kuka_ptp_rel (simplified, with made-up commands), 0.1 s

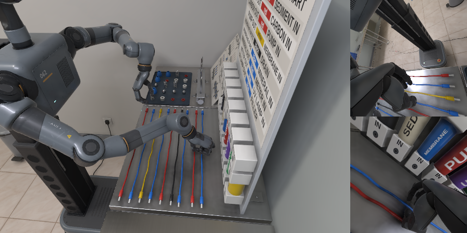R joints 50 17 -60 63 20 -59 63, 697 -25 3, 0 0 -100, 100 -2 0, 9, tips 18 28 108, 26 64 109, 6 44 75, -13 40 67. L joints 29 74 -31 137 95 -79 -85, 419 172 156, 42 -1 -91, 72 62 32, 29, tips 17 -24 123, 26 -69 125, 6 -70 125, -15 -70 121. Torso joints 769. Base. Camera 667 -664 791, -10 74 -67, 99 11 -3

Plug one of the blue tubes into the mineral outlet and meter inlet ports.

R: PTP_REL {A1 0.05, A2 -0.25, A3 -0.09, A4 -0.71, A5 0.00, A6 0.48, A7 -0.05}
R: GRIP(9.3)
L: GRIP(28.6)
